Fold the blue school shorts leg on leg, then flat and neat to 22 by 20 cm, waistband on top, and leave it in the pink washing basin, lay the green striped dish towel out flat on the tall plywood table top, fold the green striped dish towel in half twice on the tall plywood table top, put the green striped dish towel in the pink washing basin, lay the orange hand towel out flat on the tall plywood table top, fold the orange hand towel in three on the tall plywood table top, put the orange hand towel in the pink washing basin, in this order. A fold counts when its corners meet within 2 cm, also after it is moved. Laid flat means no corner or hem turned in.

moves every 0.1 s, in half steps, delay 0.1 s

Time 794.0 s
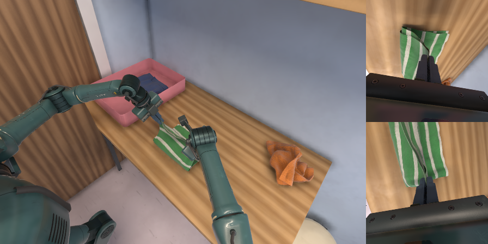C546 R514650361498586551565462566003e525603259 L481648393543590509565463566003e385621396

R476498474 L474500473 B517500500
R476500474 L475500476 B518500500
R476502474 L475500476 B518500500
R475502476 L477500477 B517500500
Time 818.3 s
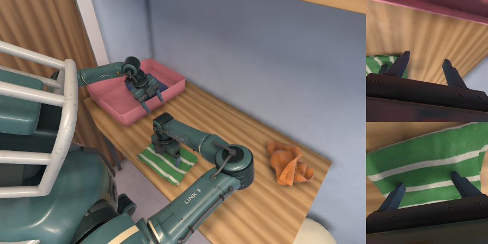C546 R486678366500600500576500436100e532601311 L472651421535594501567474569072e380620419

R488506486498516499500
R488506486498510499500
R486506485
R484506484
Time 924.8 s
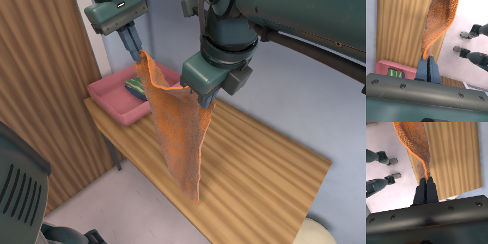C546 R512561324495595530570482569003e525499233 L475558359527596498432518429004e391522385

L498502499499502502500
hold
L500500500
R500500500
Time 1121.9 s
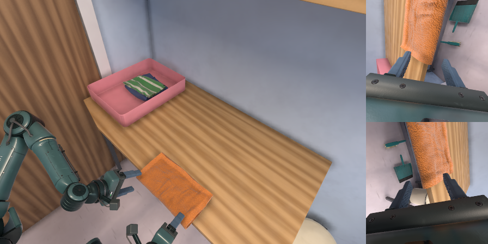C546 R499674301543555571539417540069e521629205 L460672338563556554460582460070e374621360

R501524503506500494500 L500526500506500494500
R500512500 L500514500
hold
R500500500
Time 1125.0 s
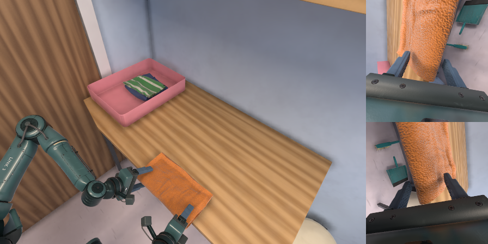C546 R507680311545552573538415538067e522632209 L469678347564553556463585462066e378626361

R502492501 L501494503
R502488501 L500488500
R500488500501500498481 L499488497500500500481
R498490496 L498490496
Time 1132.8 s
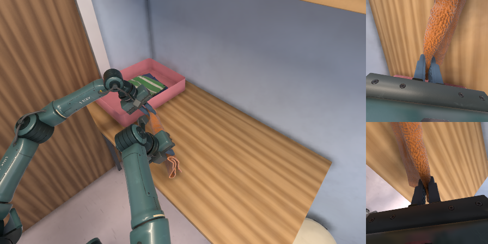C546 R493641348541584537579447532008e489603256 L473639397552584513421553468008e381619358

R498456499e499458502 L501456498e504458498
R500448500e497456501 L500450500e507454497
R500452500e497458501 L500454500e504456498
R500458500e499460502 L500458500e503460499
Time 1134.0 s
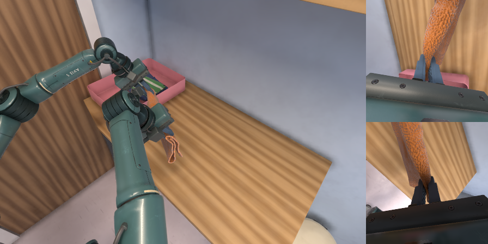C546 R493614348541583536579447531008e488576256 L473612396552584513421553469008e381592358

R501460498e501458498 L498460499e500458500
R501466498e503462499 L500466500e499462502
R500478500e504468500 L500478500e498470503
L500490500
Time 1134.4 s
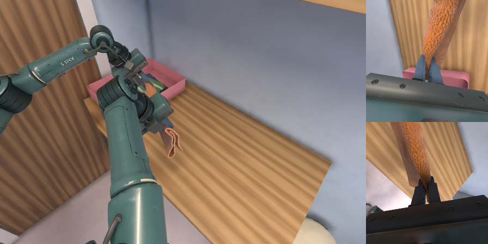C546 R493606348541584536579447531008e489568256 L473604396552584513421553468008e381584358

R500498500
hold
hold
R500498500
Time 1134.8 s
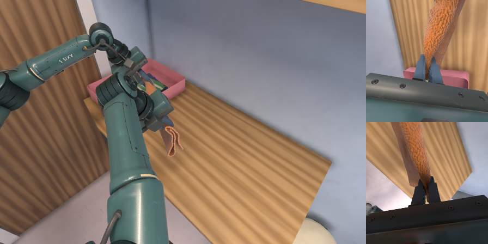C546 R493606348541584536579447531008e489568256 L473604396552584513421553468008e380584358

hold
hold
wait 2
B501500501
B506503507
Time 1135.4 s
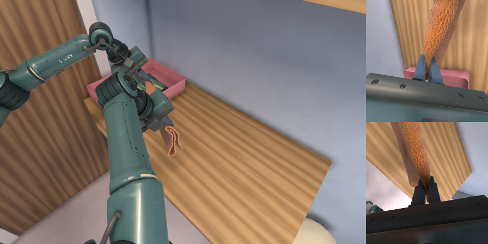C546 R493606348541584536579447531008e489568256 L473604396552584513421553468008e380584359

B516509518
L500502504 B528517531
B538524543
L500504504499502502500 B546529553
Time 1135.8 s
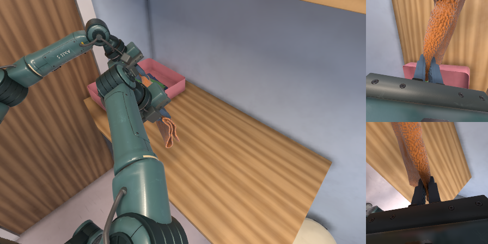C546 R488605363539583539577447536008e490568275 L465603410551584517424553464008e374584368

B551532560
B554534563
B554535563
L498498499 B551533560
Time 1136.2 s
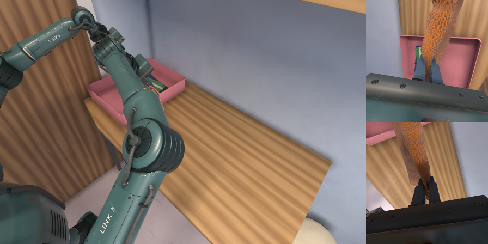C546 R469606403531584545569447549008e486568317 L438604445547585525430553451008e356584388

B547530555
B540525546
L502496497500498500500 B531520537
R501498498500498500500 B520512524
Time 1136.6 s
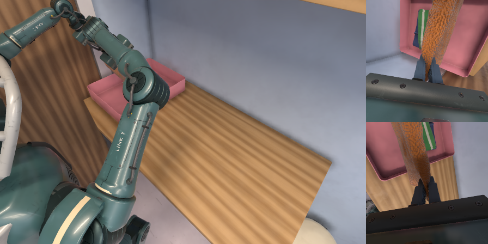C546 R447606434524584549561447559008e478568350 L410604471543585532439553441008e338584401

B509505511
hold
hold
hold
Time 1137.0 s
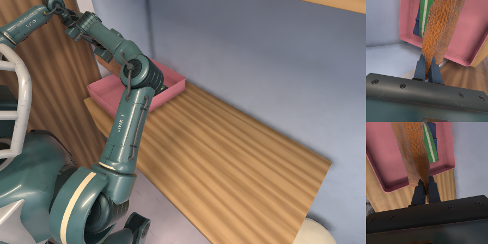C546 R442605440522584550559447561008e477568354 L404604475541585533441553439008e336584403

hold
hold
hold
hold
R502506501 L502506501
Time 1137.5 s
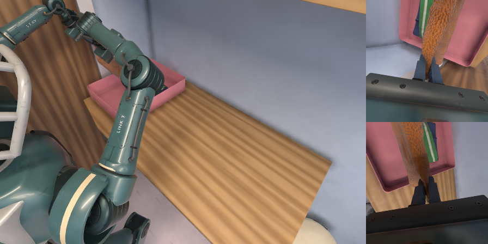C546 R442606440522584550559447561008e477568354 L404604475541585533441553439008e336584403

R503514502 L503514502
R505524503 L507526504
R507530504 L508532507501500498500
R509540505501500498500 L508540507
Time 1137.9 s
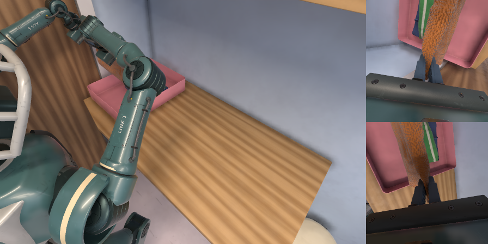C546 R443610440522584550559447561008e478570354 L405608476542585533441553439008e336586404

R509546508 L509546508
R511550509503500499500 L509550508501500498500
R509548508 L509550508
R510548506 L508548507
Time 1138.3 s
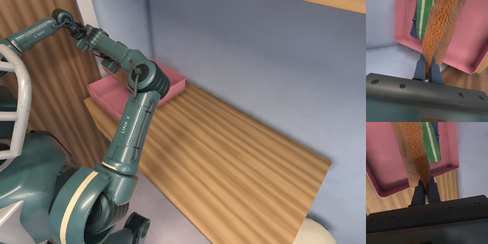C546 R445620442523583551559446560008e481573356 L407618478543584534441554440008e335591405

R508546507501500498500 L509548508501500498500
R508548507 L508548507
R507548509 L508548507
R507546509 L508548507501500498500
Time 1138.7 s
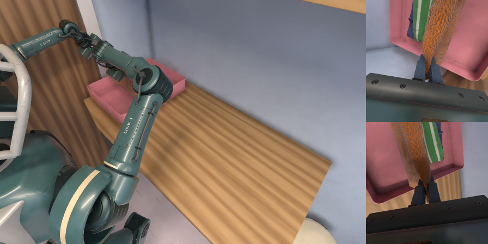C546 R447630443524582552558445560008e482578358 L409629479543584534442555440008e335595406

R508546507501500498500 L508546507
R506546506 L505546508
R504542505 L504542505501500498500
R503540502503500499500 L503540502
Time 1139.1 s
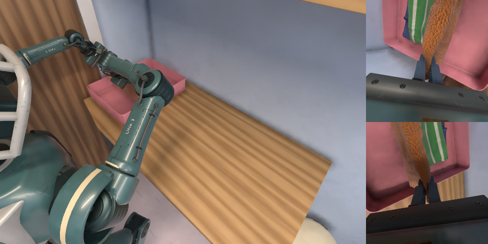C546 R448640445525582552558445560008e483582360 L410638481544583535442556441008e335600407

R500538500 L500538500501500498500
R500534500501500498500 L498536499503500499500
R500532500501500498500 L498532499503500499500
R497528498 L497526498501500498500
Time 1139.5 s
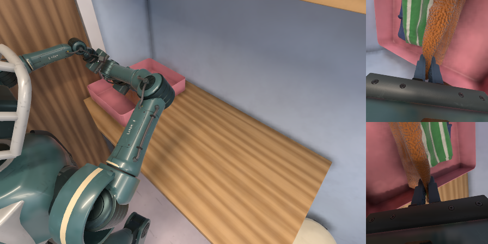C546 R448648445525581553558443559008e483585361 L410646481544582536442557441008e333604407

R495522497 L496522495
R492520493 L493520491
R490518489 L490518489
R486514485501500498500e493494500 L486514485
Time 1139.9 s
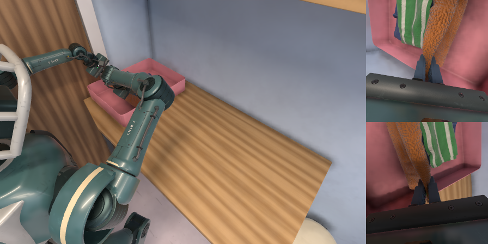C546 R447652443525581553558443559008e483587361 L409651479545582536442557441008e331606406

R485512482 L484512484
R482508483 L484508484e476496493
R486506485 L486506485e476494490
R488502488 L488502488
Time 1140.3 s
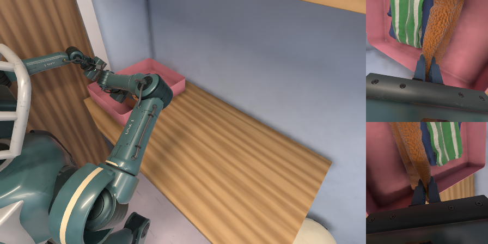C546 R443654440526580554557442558008e481586362 L406652476545582536442557442008e326605405

R492500490 L492502490
L495498497
hold
hold
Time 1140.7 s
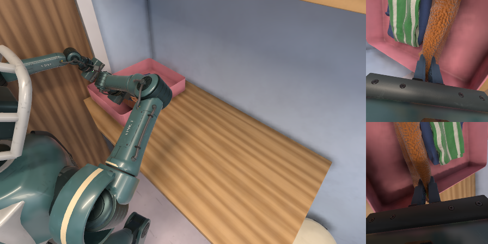C546 R442654439526580554557443558008e481586361 L404653475545582536442557442008e324605404

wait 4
R501500498
hold
hold
hold
R498500499 L499502497
R496504495499500502500 L496504495
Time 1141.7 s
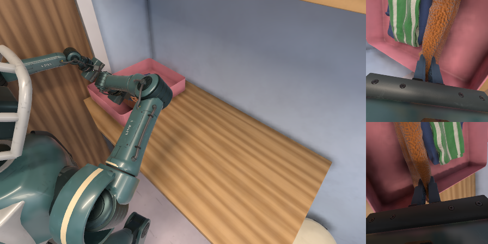C546 R442654439526580554557443558008e481586361 L404653475545582536442557442008e324605404

R492506493 L492506493
R492506490497500501500 L491506492497498501500
R492506490497498501500 L492506490
R491506492 L493506491499500502500
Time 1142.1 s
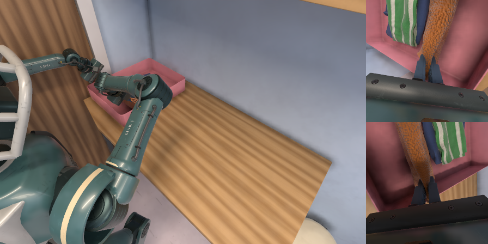C546 R441655437525581553558444559008e481586361 L403654473544583535442556441008e322605404

R492508493499500502500 L492506493499500502500
R492508493496500502500 L492506493496500502500
R493508491 L492506493
R493506491 L493508491499500502500
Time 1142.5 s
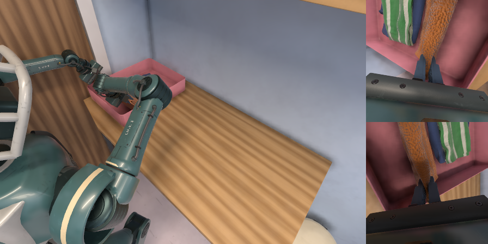C546 R439657436524583551559446560008e481586362 L401655472543584534441554440008e321606403

R492508493499500502500 L493508491499498502500
R494508494498500503500 L494508494499498502500
R494508494496500502500 L494508494497500501500
R494508494496500502500 L492508493496500502500
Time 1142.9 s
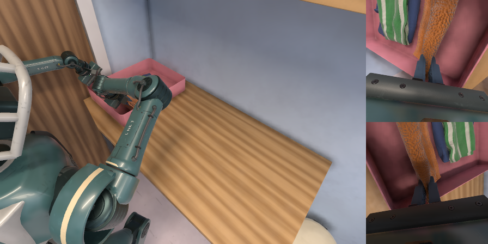C546 R438658434522583550560447561008e481587362 L400657470542584533441553439008e320606403

R492510493495498504500 L492508493494500506500
R493510491493498508500 L492510493493500508500
R493510491490500508500 L494510494491500507500
R494510494490500508500 L492510493490498508500
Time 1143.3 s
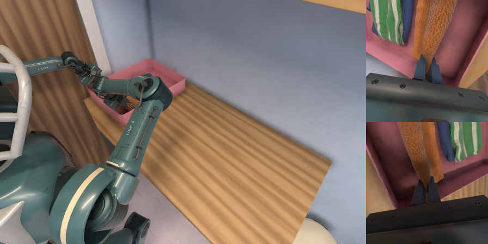C546 R437660432519586547561452563008e482589362 L399659469539587530439548438008e321606403

R494512494490500508500 L494512494490498508500
R494512494492500509500 L495512492492500509500
R494512494492500509500 L494512494492500509500
R494510494490500508500 L494512494490500508500
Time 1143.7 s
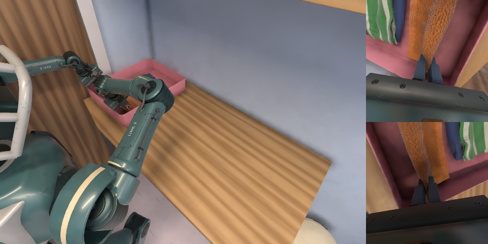C546 R435663431514590541564460566008e483591362 L397661467533591524436541435008e323606404

R494512494490500508500 L494512494490500508500
R496512495490500508500 L494512494490500508500
R496512495492500509500 L496512495492500509500
R498508496494500506500 L498510496493500508500
